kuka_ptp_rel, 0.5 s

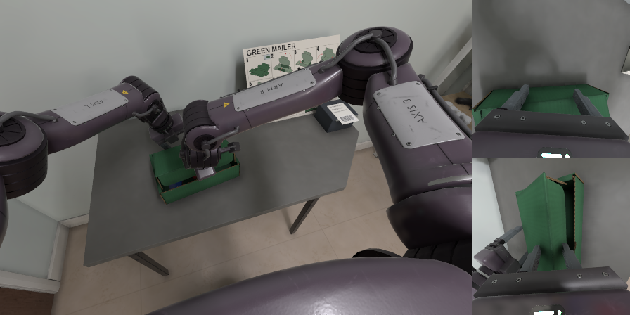R joints 97 20 -111 105 -62 -30 75, 525 -24 124, 53 6 -85, -84 -11 -53, 44. L joints 90 2 -123 44 -46 27 -29, 666 15 72, 14 -29 -95, 8 -95 30, 90. Torso joints 747. Base. Head -17 53. Camera 127 -22 650, 58 -18 -80, -30 -96 0

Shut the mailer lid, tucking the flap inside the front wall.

R: PTP_REL {A1 -1.67, A2 0.30, A3 -0.42, A4 2.50, A5 -0.81, A6 -1.65, A7 2.26}
R: GRIP(69.8)
L: PTP_REL {A1 0.18, A2 0.34, A3 0.21, A4 0.69, A5 -0.02, A6 -0.39, A7 0.11}
